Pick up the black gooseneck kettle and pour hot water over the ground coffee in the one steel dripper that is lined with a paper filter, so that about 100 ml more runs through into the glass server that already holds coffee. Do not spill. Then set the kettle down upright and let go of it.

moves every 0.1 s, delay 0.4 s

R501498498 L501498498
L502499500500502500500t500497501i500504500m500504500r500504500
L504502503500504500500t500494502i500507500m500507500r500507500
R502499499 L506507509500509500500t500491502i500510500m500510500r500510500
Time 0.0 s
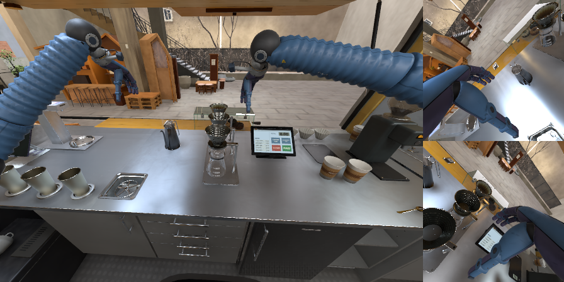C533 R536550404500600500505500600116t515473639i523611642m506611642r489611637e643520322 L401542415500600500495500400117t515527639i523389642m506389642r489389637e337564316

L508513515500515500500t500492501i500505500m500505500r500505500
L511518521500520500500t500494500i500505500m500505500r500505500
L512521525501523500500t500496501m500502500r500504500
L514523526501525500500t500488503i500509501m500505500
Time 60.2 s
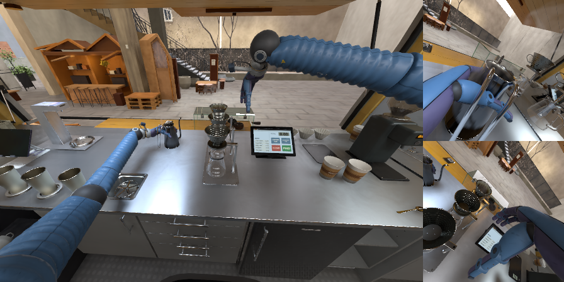C533 R536550404500600500505500600116t515473639i523611642m506611642r489611637e643520323 L428623468596522482481503402081t516503642i523408641m507407642r490396636e380619332

hold
hold
hold
hold
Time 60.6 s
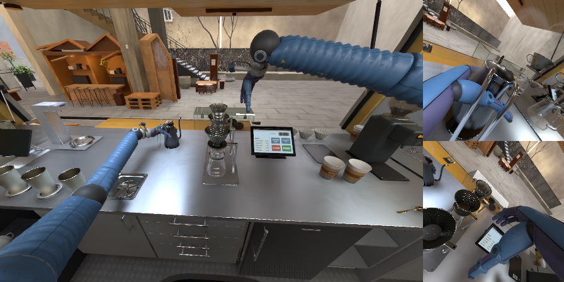C533 R536550404500600500505500600116t515473639i523611642m506611642r489611637e643520323 L428623468596522482481503402082t516503642i523408641m507407642r490396636e380619332

Lt493467502i500529499m499518496
hold
hold
hold
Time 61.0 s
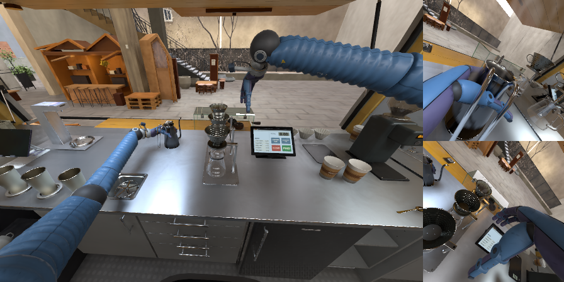C533 R536550404500600500505500600116t515473639i523611642m506611642r489611637e643520323 L428623468596522482481503402082t516503642i523408641m507407642r490396636e380619332

hold
hold
hold
hold
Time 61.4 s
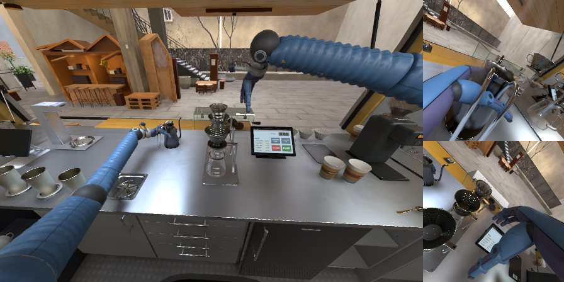C533 R536550404500600500505500600116t515473639i523611642m506611642r489611637e643520323 L428623468596522482481503402082t516503642i524408641m507407642r490396636e380620332

hold
hold
hold
hold
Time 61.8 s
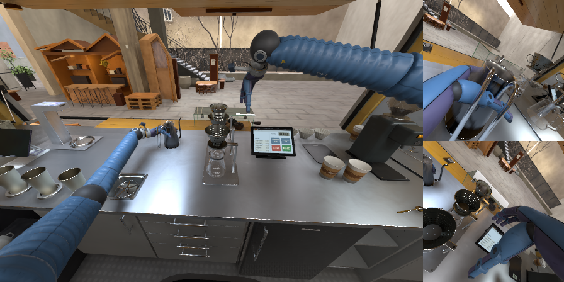C533 R536550404500600500505500600116t515473639i523611642m506611642r489611637e643520323 L428623468596522482481503402082t516503642i524408641m507407642r490396636e380620332

hold
hold
hold
hold
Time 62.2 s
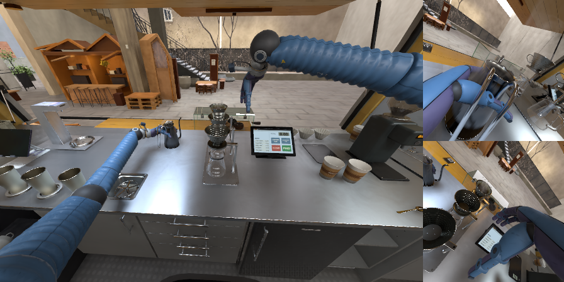C533 R536550404500600500505500600116t515473639i523611642m506611642r489611637e643520323 L428623468596522482481502402082t516503642i524408641m507407642r490396636e380620332

hold
hold
hold
hold
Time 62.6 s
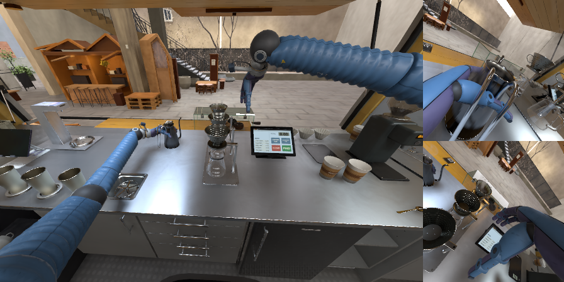C533 R536550404500600500505500600116t515473639i523611642m506611642r489611637e643520323 L428623468596522482481503402082t516503642i524408641m507407642r490396636e380620332

hold
hold
hold
hold
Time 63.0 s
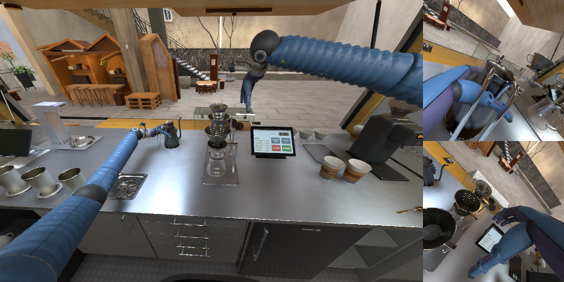C533 R536550404500600500505500600116t515473639i523611642m506611642r489611637e643520323 L428623468596522482481502402082t516503642i524408641m507407642r490396636e380620332

hold
hold
hold
hold
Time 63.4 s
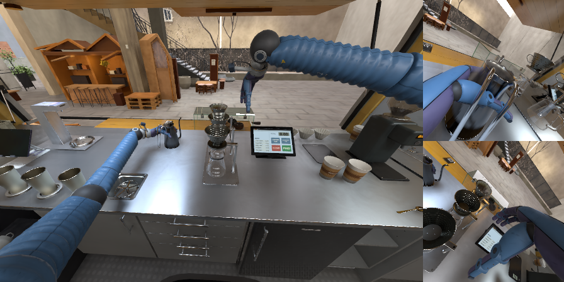C533 R536550404500600500505500600116t515473639i523611642m506611642r489611637e643520323 L428623468596522482481503402082t516503642i524408641m507407642r490396636e380620332

hold
hold
hold
hold
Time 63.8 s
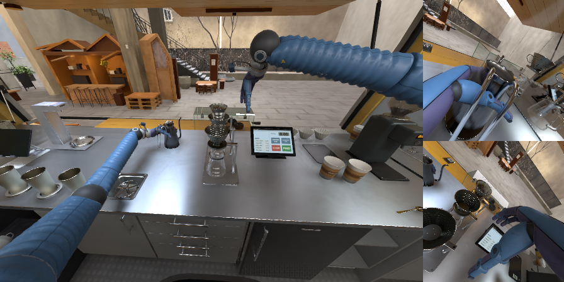C533 R536550404500600500505500600116t515473639i523611642m506611642r489611637e643520323 L428623468596522482481503402082t516503642i524408641m507407642r490396636e380620332

hold
hold
hold
hold
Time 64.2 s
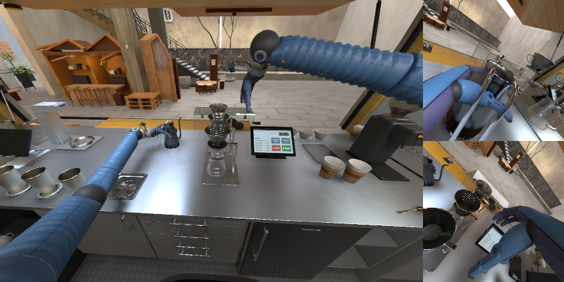C533 R536550404500600500505500600116t515473639i523611642m506611642r489612637e643520323 L428623468596522482481503402082t516503642i524408641m507407642r490396636e380620332

hold
hold
hold
hold
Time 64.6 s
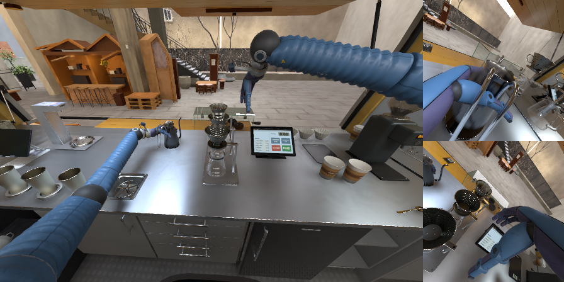C533 R536550404500600500505500600116t515473639i523611642m506611642r489611637e643520323 L428623468596522482481503402082t516503642i524408641m507407642r490396636e380620332

hold
hold
hold
hold
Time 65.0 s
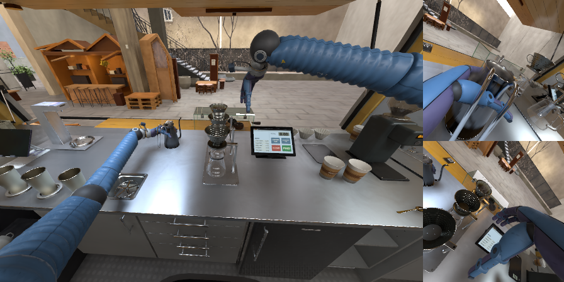C533 R536550404500600500505500600116t515473639i523611642m506611642r489611637e643520323 L428623468596522482481503402082t516503642i524408641m507407642r490396636e380620332

hold
hold
Lt494467502r500505500
hold
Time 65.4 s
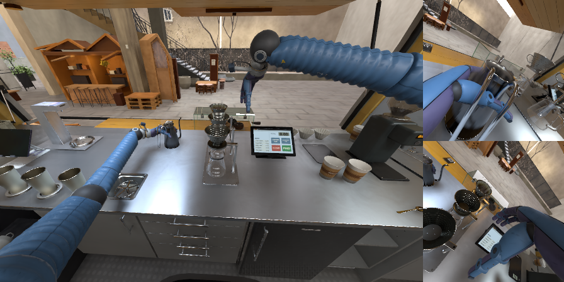C533 R536550404500600500505500600116t515473639i523611642m506611642r489611637e643520323 L428623468596522482481502402082t516503642i524408641m507407642r490396636e380620332

hold
hold
hold
hold
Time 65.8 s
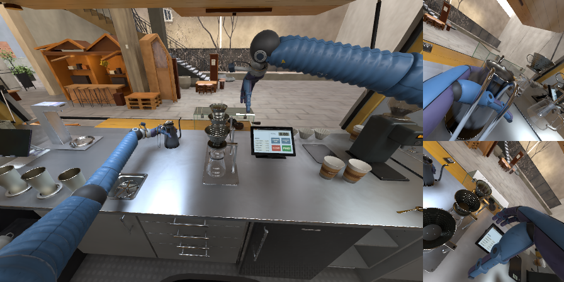C533 R536550404500600500505500600116t515473639i523611642m506611642r489611637e643520323 L428623468596522482481502402082t516503642i524408641m507406642r490395636e380620332

hold
hold
hold
hold
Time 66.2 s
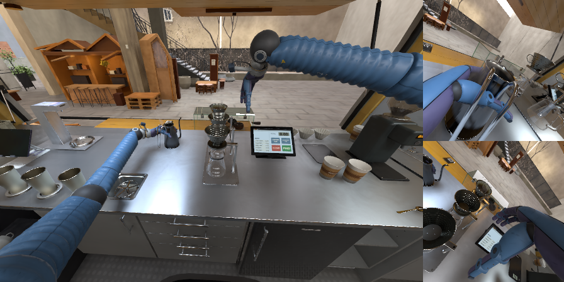C533 R536550404500600500505500600116t515473639i523611642m506611642r489611637e643520323 L428623468596522482481502402082t516503642i524408641m507406642r490395636e380620332

hold
hold
hold
hold
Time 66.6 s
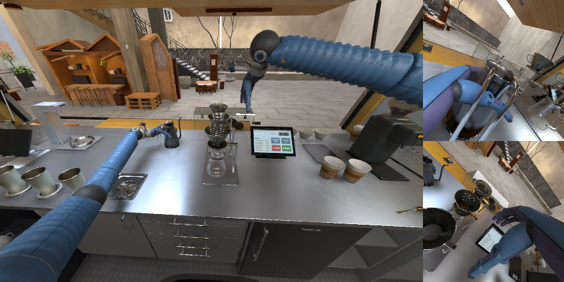C533 R536550404500600500505500600116t515473639i523611642m506611642r489611637e643520323 L428623468596522482481502402082t516503642i524408641m507406642r490395636e380620332

hold
hold
hold
hold
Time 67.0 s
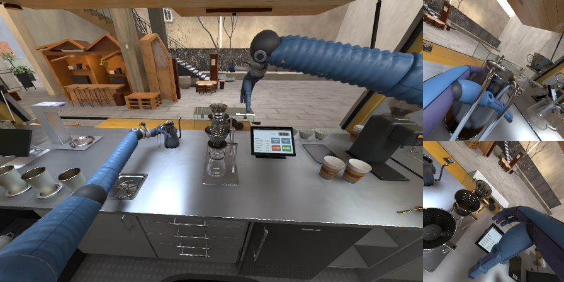C533 R536550404500600500505500600116t515473639i523611642m506611642r489611637e643520323 L428623468596522482481502402082t516503642i524408641m507406642r490395636e380620332

hold
hold
hold
hold
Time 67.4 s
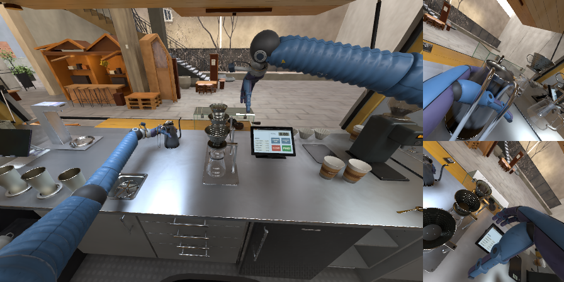C533 R536550404500600500505500600116t515473639i523611642m506611642r489611637e643520323 L428623468596522482481502402082t516503642i524408641m507406642r490395636e380620332

hold
hold
hold
hold
